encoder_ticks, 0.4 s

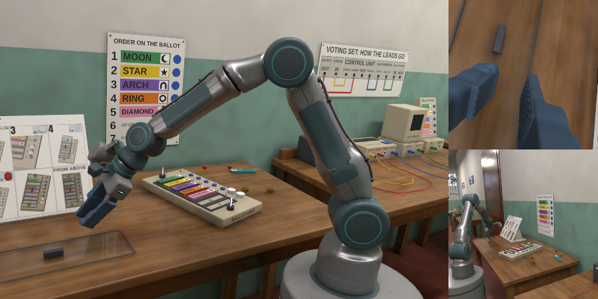R joints -60 27 104 31 16 114, 330 599 89, 16 56 -81, 97 7 24, 26. Torso joints 37. Base. Camera -601 685 551, 86 -42 -28, -41 -91 10
1361,2351,3237,2403,2230,3348,26,37,0,0,2048

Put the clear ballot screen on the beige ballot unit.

1308,2456,3112,2399,2254,3376,26,37,0,0,2048
